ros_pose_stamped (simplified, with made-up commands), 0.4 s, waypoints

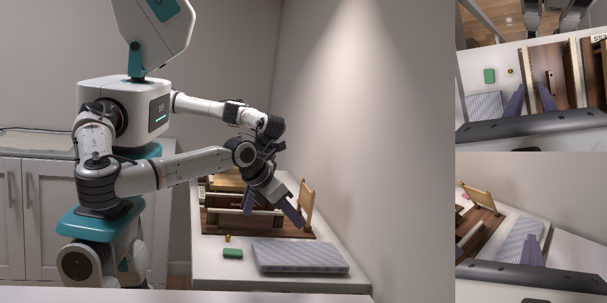R 593 -253 1045, 61 35 -71, 50 -87 0, 0. L 448 -81 987, -17 -5 -98, -24 97 -1, 36. Base. Camera 518 -1215 1473, -12 96 -27, 98 15 10
right_pose: {position: {x: 0.5932, y: -0.2525, z: 1.0445}, orientation: {x: -0.893, y: -0.239, z: -0.368, w: 0.099}}
right_gripper: {position: 0.0000}
left_pose: {position: {x: 0.4484, y: -0.0809, z: 0.9868}, orientation: {x: 0.121, y: -0.988, z: 0.016, w: 0.089}}
left_gripper: {position: 0.0355}
base: {forward: 0.0000, left: 0.0000, turn_left: 0.000}

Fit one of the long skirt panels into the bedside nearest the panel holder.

right_pose: {position: {x: 0.5932, y: -0.2526, z: 1.0445}, orientation: {x: -0.893, y: -0.239, z: -0.368, w: 0.100}}
left_pose: {position: {x: 0.4482, y: -0.0810, z: 0.9872}, orientation: {x: 0.122, y: -0.989, z: 0.016, w: 0.088}}
left_gripper: {position: 0.0000}
base: {forward: -0.0001, left: 0.0000, turn_left: 0.000}
